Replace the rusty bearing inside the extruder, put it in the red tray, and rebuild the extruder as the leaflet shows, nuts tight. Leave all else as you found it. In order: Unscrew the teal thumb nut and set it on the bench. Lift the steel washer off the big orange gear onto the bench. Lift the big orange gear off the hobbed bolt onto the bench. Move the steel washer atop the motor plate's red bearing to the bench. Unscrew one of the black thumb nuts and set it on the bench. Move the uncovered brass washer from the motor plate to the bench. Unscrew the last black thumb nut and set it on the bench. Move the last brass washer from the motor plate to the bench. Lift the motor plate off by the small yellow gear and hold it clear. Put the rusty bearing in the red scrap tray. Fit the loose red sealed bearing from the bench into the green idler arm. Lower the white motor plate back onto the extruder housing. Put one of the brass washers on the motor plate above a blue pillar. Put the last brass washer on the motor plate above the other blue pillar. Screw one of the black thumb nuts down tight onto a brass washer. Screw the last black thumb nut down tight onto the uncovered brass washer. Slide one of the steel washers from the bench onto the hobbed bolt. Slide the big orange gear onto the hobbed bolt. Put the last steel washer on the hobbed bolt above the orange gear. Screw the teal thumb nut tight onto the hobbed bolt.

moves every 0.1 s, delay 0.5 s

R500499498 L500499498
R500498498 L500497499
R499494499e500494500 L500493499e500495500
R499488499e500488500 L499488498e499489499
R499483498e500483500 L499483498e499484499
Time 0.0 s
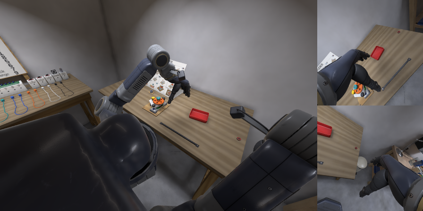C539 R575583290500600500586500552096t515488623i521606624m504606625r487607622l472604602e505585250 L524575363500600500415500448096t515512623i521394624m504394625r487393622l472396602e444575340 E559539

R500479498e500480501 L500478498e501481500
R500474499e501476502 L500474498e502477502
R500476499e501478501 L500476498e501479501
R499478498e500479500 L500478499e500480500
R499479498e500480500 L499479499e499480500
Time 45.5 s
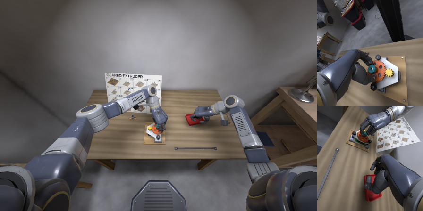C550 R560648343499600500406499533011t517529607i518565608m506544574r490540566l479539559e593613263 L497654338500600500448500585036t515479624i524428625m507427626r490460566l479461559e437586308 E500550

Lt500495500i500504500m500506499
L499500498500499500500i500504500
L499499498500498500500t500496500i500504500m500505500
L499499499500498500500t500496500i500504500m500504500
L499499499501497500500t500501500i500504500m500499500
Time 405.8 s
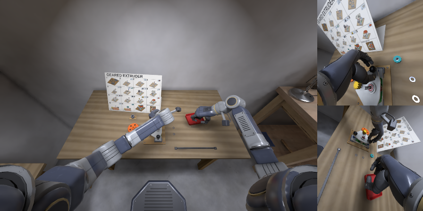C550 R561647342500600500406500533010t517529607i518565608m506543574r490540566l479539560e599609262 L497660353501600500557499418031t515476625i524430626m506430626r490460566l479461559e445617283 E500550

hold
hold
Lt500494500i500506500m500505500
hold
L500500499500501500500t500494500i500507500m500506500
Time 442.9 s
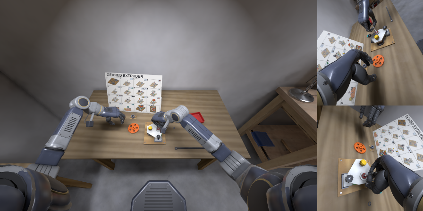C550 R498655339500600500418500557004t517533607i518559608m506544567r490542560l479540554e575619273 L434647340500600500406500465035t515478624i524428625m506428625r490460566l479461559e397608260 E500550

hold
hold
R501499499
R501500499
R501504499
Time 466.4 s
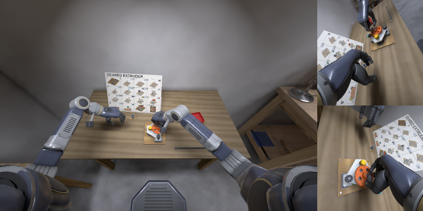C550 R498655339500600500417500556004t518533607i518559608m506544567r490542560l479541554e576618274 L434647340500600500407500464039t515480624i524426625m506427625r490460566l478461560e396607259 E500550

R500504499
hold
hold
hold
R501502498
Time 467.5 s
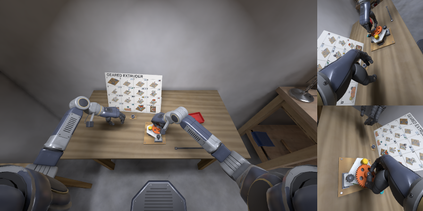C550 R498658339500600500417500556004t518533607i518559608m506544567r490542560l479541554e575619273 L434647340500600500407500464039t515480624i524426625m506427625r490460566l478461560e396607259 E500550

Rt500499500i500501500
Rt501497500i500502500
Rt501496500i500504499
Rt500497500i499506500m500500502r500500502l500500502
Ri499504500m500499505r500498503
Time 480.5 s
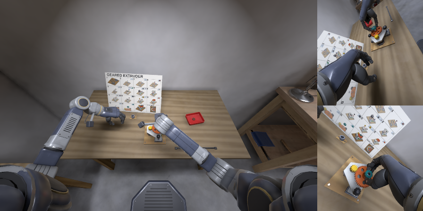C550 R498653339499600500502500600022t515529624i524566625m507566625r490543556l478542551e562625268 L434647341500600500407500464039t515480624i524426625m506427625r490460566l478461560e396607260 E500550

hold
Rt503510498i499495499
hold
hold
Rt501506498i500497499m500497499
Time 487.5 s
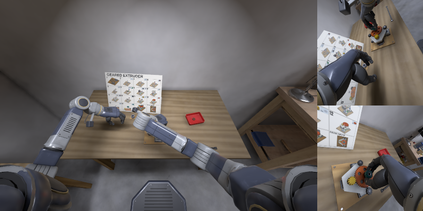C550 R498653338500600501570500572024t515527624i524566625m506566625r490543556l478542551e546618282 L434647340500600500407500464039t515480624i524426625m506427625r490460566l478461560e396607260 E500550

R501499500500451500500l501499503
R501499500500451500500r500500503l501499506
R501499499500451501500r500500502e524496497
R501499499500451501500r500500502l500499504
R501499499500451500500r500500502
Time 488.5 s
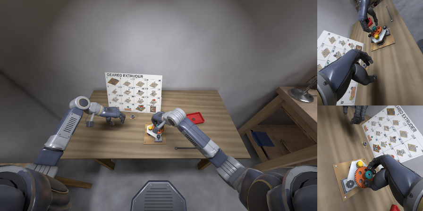C550 R497653339500600500428500570035t515522624i524572625m506572625r490540564l479539559e571622269 L434647341500600500407500464039t515480624i524426625m506427625r490460566l478461560e396607260 E500550

R500498499500451500500
R501499499500451500500
R501501499500451500500
R501502499500454500500e458470527
R501501499500472500500
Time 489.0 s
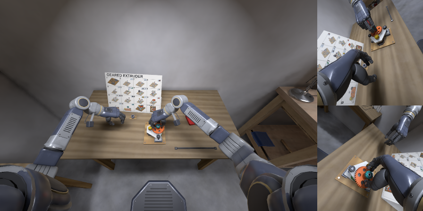C550 R497653338500600500401500484035t515522624i524572625m506572625r490540566l478539560e576609288 L434647340500600500407500464039t515480624i524426625m506427625r490460566l478461560e396607259 E500550

R501499500500491501500
hold
R503499499501500500500
R502500499
hold
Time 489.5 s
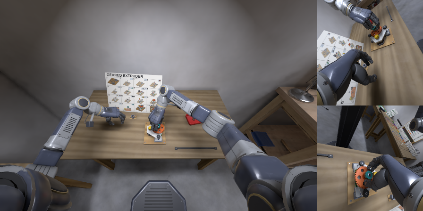C550 R498653338500600500450500414035t515522624i524572625m506572625r490540566l478539560e558593305 L434647340500600500407500464039t515480624i524426625m506427625r490460566l478461560e396607259 E500550

hold
hold
Rt500505500i500495500m500496500
R501499498500501500500
R501499498500502500500i500495500m500496500
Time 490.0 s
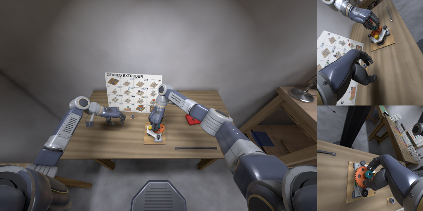C550 R498653339500600500452500412035t515522624i524572625m506572625r490540566l478539560e556592307 L434647340500600500407500464039t515480624i524426625m506427625r490460566l478461560e396607259 E500550

R501500499500503500500t500504500i500495500m500496500
R501500499500504500500t500504500i500495500m500496500
R501499498500508500500t500499500i500498500m500499500
R501499498500524500500t500504499
R501499498500540500500t501510498i499498499m500498499r500500498l501501498
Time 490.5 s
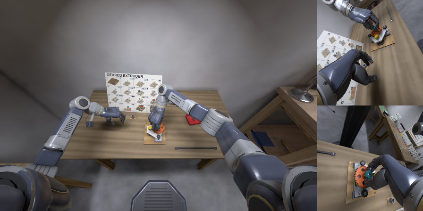C550 R498653338500600500452500413028t515525624i524568625m506568625r490540566l478539560e556592307 L434647340500600500407500464039t515480624i524426625m506427625r490460566l478461560e396607259 E500550

R501499498500547500500t501513497i499496499m500496499r500500497e537526471
R500498499500549501500t502511497m500495498r500500497l501500497
R500498499500549501500t502511497i499494498m500493497r500500497l501500497
R500499499500549500500t502509498m499493498r500500497
R500498499500549500500t502508498m499494498r500500497l500500498
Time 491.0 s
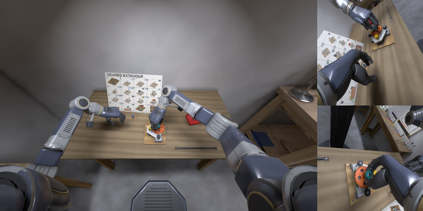C550 R498653338501600500429500429024t514526624i524565625m506567625r490540566l478539560e562596304 L434647340500600500407500464039t515480624i524426626m506427625r490460566l478461560e396607259 E500550

R500498500500549500500t503510498i499495499r500500497l500500498e501522467
R500499500500549500500t503512497m500494498l500500498
R501499500500549500500r500501497l500501498
R501499499500549500500l500501498
R501499499500549499500
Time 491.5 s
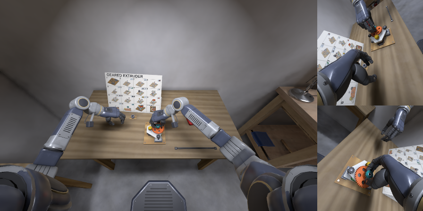C550 R497653338500600500401500515022t514528624i524564625m506566625r490540561l479540555e576611285 L434647340500600500407500464039t515480624i524426625m506427625r490460566l478461560e396607259 E500550

R501499498500549499500
R502500498500549499500t502511497i499494498r499502499l500501499e476498515
R502500498500550499500
R501500498500550499500
R500500499500549499500
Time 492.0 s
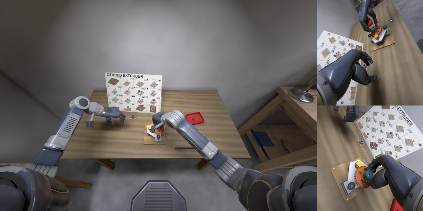C550 R497653339499600500453500588022t515528624i524565625m506566625r490541557l479540552e570623268 L434647340500600500407500464039t515480624i524426625m506427625r490460566l478461560e396607260 E500550

R501500499500545499500e466485527
R501500499500528500500t502510498i499495499m500495498r500501500
R501499499500510500500t502508498i499496499
Rm500496499
hold
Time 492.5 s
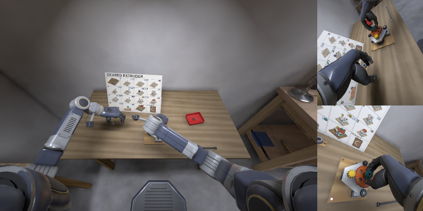C550 R498654338500600500543500590022t515528624i524564625m506566625r490542556l478542551e556622275 L434647340500600500407500464039t515480624i524426625m506427625r490460566l478461560e396607260 E500550

Rt501506499i499497499m500497499
R501500499500499500500t500502500i500499500m500499500
R501500499500498500500t500499500i500501500m500501500
R501499499500496501500t500498500i500502500m500502500
R500499499500491501500t500497500i500503500m500503500
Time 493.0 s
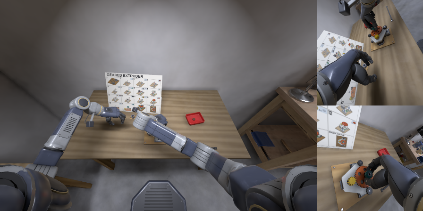C550 R498654338500600500571500570022t515528624i524564625m506566625r490543556l478542551e546618282 L434647340500600500407500464039t515480624i524426625m506427625r490460566l478461560e396607259 E500550

R500498499500475500500t500496500i500504500m500504500
R501497498500459500500i500505500m500504500r500498503l500500503
R502498499500452500500r500499503l500499503e535511476
R502499499500451500500r500498506l501498506
R501499499500451500500t500499500r500500504l500499503
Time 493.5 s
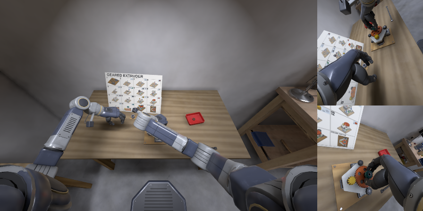C550 R498653339500600500567500574027t515525624i524566625m506568625r490543556l478542551e547618282 L434647340500600500407500464039t515480624i524426625m506427625r490460566l478461560e396607259 E500550

R500499500500451501500r500500504l500500503e525501487
R500499500500451501500r500500502l500500502
R501499500501451500500r500500502
R501500499501451500500r500500502
R501500498500450500500l501500501
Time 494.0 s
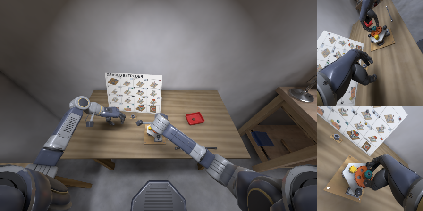C550 R498653339500600499494501600035t515522624i524572625m506572625r490541561l478540556e561623271 L434647340500600500407500464039t515480624i524426626m506427625r490460566l478461560e396607260 E500550

R501499499499450500500r500499501
R501499499499451500500r500499501
R500499499499451501500l500499501
R500499498499450501500
R500499498500450500500e475469540
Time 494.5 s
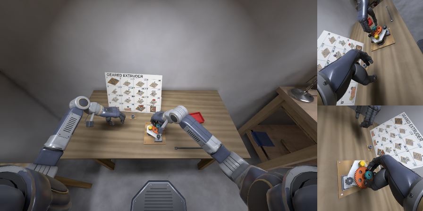C550 R497653339501600501416500554035t515521624i524572625m506572625r490541565l478540558e574619273 L434647340500600500407500464039t515480624i524426625m506427625r490460566l478461560e396607260 E500550

R500499499500451500500
R501500500500451500500
R501501500500454501500
R501501499500472501500
R502500498500490500500
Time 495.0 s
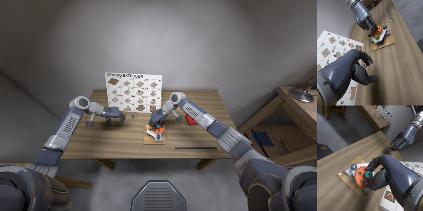C550 R497653338500600500407500464035t515521624i524572625m506572625r490540566l478539560e574605293 L434647340500600500407500464039t515480624i524426625m506427625r490459566l478461560e396607259 E500550

hold
hold
hold
hold
R500500500
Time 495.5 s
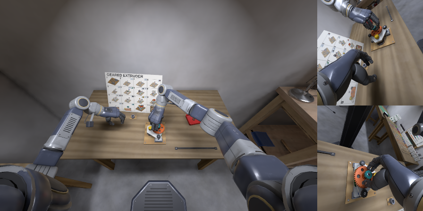C550 R498653338500600499454499411035t515521624i524572625m506572625r490540566l478539560e556592307 L434647340500600500407500464039t515480624i524426625m506427625r490460566l478461560e396607259 E500550

hold
hold
hold
R501500499501501500500t500505500i499495500m500495500
hold
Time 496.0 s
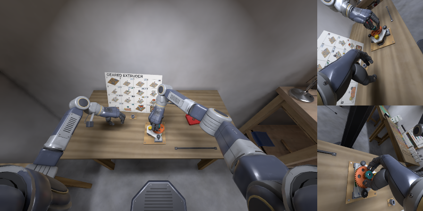C550 R498653338500600500454500411035t515521624i524572625m506572625r490540566l478539560e555592307 L434647340500600500407500464039t515480624i524426625m506427625r490460566l478461560e396607259 E500550

R501499498500502500500t500505500i500495500m500495500
Rt500505500i500495500m500495500
R501499498500503500500t500499500i500495500m500495500
R501499498500508500500t500501500i500499500m500499500
R501499498500524500500t501507498i500499499m500499499r500500499l501500499e524511490
R501499498500541500500t501513497i499498499m500498498r500500497l501500497
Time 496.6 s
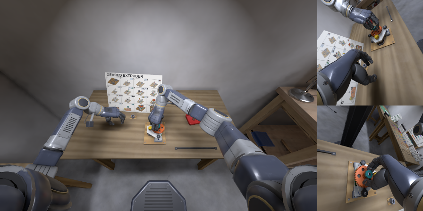C550 R498654339500600500453500412028t515525624i523568625m506568625r490540566l478539560e555592307 L434647340500600500407500464039t515480624i524426625m506427625r490460566l478461560e396607259 E500550

R501499498500548501500t502514497i499495499m500495498
R501498499501549501500t502512497i499495499r500500497l501500497e534526467
R500498499500549500500i499494498m500494498r500500497l501501497
R499499499500549500500r500500497
R499498499500550500500r500500497l500500498
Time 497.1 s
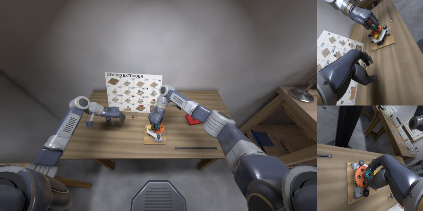C550 R498653338501600500437501422025t514525625i524565626m506565626r490540566l479539560e561594305 L434647340500600500407500464039t515480624i524426625m506427625r490460566l478461560e396607259 E500550

R500498500500550501500t503511498r500500497l500500498
R501498500500549501500
R501498500500549500500
R501499499500549499500t503511497r500501498l500501499
R500499499500549499500e475512490
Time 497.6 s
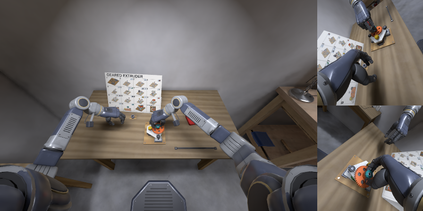C550 R497654339501600500400501504022t514528624i524565625m506565625r490540561l479540555e577609286 L434647340500600500407500464039t515480624i524426625m506427625r490460566l478461560e396607259 E500550

R501500498500550499500
R501500498500550499500r499501499l500501499
R501500498500549499500e473494524
R501500498500549499500
R501500499500550499500r500502499
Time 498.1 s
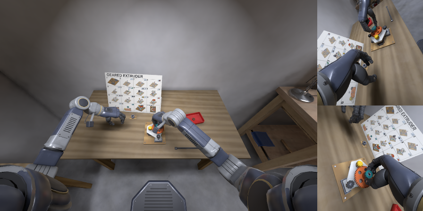C550 R497654339500600500444500583022t515528625i524565625m506565625r490540558l479540553e571622269 L434647340500600500407500464039t515480624i524426625m506427625r490460566l478461560e396607259 E500550

R500500499500547499500
R500499498500529499500
hold
hold
hold
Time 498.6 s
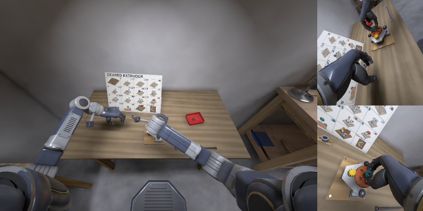C550 R498654339499600500534500594022t515528624i524565625m506565625r490541556l478541551e556622276 L434647340500600500407500464039t515480624i524426625m506427625r490460566l478461560e396607260 E500550

hold
Rt501509498i499496499m500496499
R501500499500498500500t500503500i500499500m500499500
R501499499500496500500t500499500i500501500m500501500
R501499499500491500500t500498500i500502500m500502500
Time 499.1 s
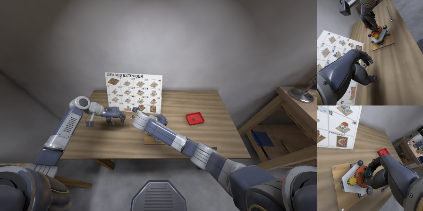C550 R498654339500600501571500570022t515528624i524565625m506565625r490543556l478541551e546618282 L434647340500600500407500464039t515480624i524426625m506427625r490460566l478461560e396607259 E500550

R501498499500473500500t500497500i500503500m500503500e522506491
R501497499500455500500t500496500i500504500m500504500
R501498499500448500500t500496500i500504500m500504500r500498504l500499502
R501499499500446500500m500503500r500499504l501498505e534508474
R501499499500446500500m500502500r500498507l500499504
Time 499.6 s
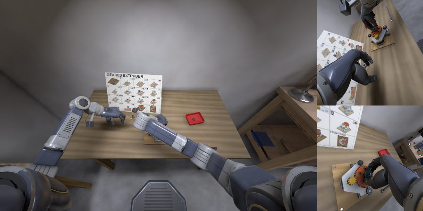C550 R498654339500600500569500573024t515527625i524566625m506566625r490543556l478541551e547618281 L434647340500600500407500464039t515480624i524426625m506427625r490460566l478461560e396607259 E500550

R501499500500446501500
R500499500500446501500r500500503l500500502e530489508
R500499500500446500500r500500502
R501500499500446500500r500500502
R501500498499446501500l500500502
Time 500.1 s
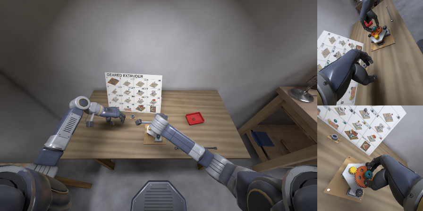C550 R497653339501600500497500600035t515522625i524571625m506571625r490541559l478540553e563623271 L434647340500600500407500464039t515480624i524426625m506427625r490460566l478461560e396607260 E500550

R501499498499446501500r500500501
R500498499499446501500r500500501
R500498499499446500500l501500501
R500498499500446501500
R500500499500446501500l501499501
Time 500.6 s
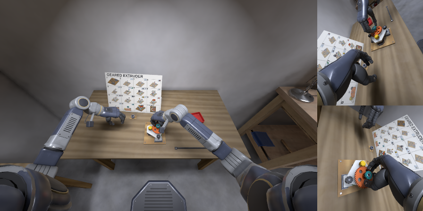C550 R497653339501600501413501549036t515521625i524572625m506572625r490540565l478540557e577616277 L434647340500600500407500464039t515480624i524426625m506427625r490460566l478461560e396607260 E500550

R501502500500449500500
R501500500500469500500
R501499499500490501500
hold
R503500499500500500500
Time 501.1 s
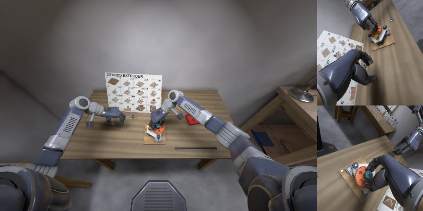C550 R497653338500600500413500451036t515521625i524572625m506572625r490540566l479540559e570600298 L434647340500600500407500464039t515480624i524426625m506427625r490460566l478461560e396607259 E500550

R502500499
Rt500505500i500496500m500496500
Rt500506500i500495500m500495500
R501500499501501500500i500495500m500495500
R501500499501502500500t500505500i500495500m500495500
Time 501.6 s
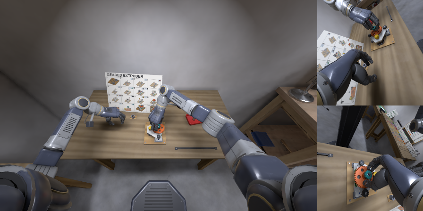C550 R498654338499600500446499416036t515521625i524572625m506572625r490540566l479539560e558593306 L434647340500600500407500464039t515480624i524426626m506427625r490460566l478461560e396607259 E500550

R502500498500503500500t501500500i500495500m500495500e503498501
R501499498500504500500t500502499i500499499m500499499
R500499499500508500500t501508498i499499499m500498499r500500499l500500499
R500499498500526500500t501513497i499498499m500497498r500500497l500500497
R501499498500544500500t501513497i499495499m500495498l501500497
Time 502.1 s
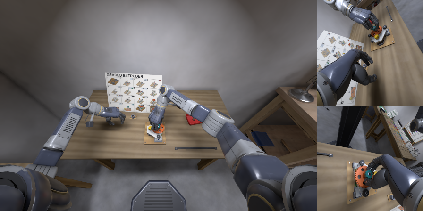C550 R498654339500600500446500416026t515526625i524567625m506568625r490540566l479539560e558593306 L434647340500600500407500464039t515480624i524426625m506427625r490460566l478461560e396607259 E500550

R501498498500552500500r500500497e540527467
R501498499500554500500m500494498r500500497l501501497
R500498499500554500500
R499498499500554500500r500500497l500500498
R499498500501553501500r500500497l500500498
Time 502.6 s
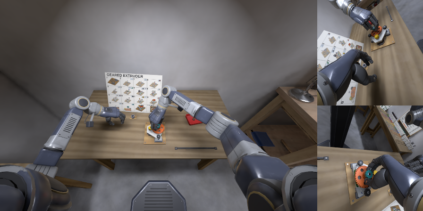C550 R498654338500600500429501429024t515527624i524566625m506566625r490540565l479539559e564596303 L434647340500600500407500464039t515480624i524426625m506427625r490460566l478461560e396607259 E500550

R500498500501552501500
R501498500500553500500t503511497r500501497l500501498
R501499500500554500500
R501499499500554499500
R502499498500554499500r499501499l500501499e471504507
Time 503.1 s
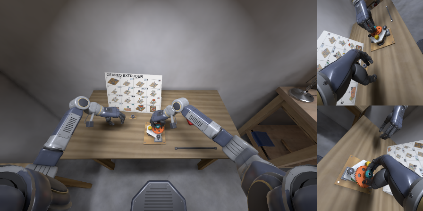C550 R497654339501600500403501523023t514528624i524565625m506566625r490540561l479540554e579611283 L434647340500600500407500464039t515480624i524426625m506427625r490460566l478461560e396607259 E500550

R501500498500554499500
R501500498500554499500
R501500498500555499500r500502499l500501500
R501500499500552499500e460483530
R500500498500534499500
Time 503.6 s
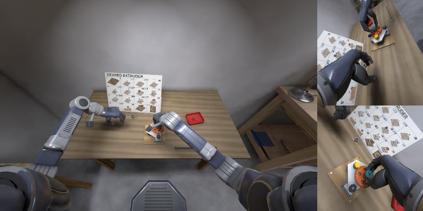C550 R497654339499600499467500594023t515528624i524565625m506566625r490541557l479540552e568623269 L434647340500600500407500464039t515480624i524426625m506427625r490460566l478461560e396607260 E500550

hold
hold
hold
hold
hold
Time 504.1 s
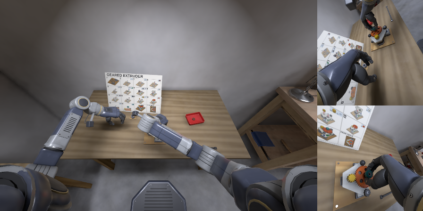C550 R498654339499600501563500578023t515528624i524565625m506566625r490543556l478542551e550619281 L434647340500600500407500464039t515480624i524426625m506427625r490460566l478461560e396607260 E500550

hold
Rt501507499i499496499m500496499
R501499499500498500500t500502500i500499500m500499500
R501499499500496500500t500499500i500501500m500501500
R501499499500491500500t500498500i500503500m500503500
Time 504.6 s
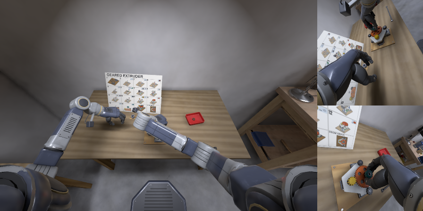C550 R498654339500600501571500571023t515528624i524565625m506566625r490543556l478542551e547618283 L434647340500600500407500464039t515480624i524426625m506427625r490460566l478461560e396607260 E500550

R501498499500474500500t500497500i500504500m500504500
R501497499500456500500t500496500i500505500m500505500r500499501l500500501
R502498499500448500500m500503500r500498504l501498503e538511475
R501499499500447500500r500499503l501497504
R501499500500447500500r500499506l500499504
